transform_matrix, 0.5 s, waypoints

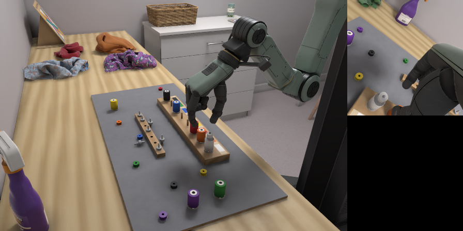R 578 118 119, 2 0 -100, 100 6 2, 22, tips 20 27 148, 20 85 150, 8 53 83, -14 49 77. Camera 866 746 512, -26 -83 -48, -95 30 0
matrix: -0.058 0.998 0.020 0.578 0.998 0.058 0.002 0.118 0.000 0.020 -1.000 0.119; gripper: 0.022; thumb: 0.020 0.027 0.148; index: 0.020 0.085 0.150; middle: 0.008 0.053 0.083; ring: -0.014 0.049 0.077

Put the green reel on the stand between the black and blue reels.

matrix: -0.059 0.998 0.015 0.604 0.998 0.059 0.001 0.276 0.000 0.015 -1.000 0.094; gripper: 0.023; thumb: 0.020 0.027 0.149; middle: 0.008 0.052 0.089; ring: -0.014 0.048 0.080
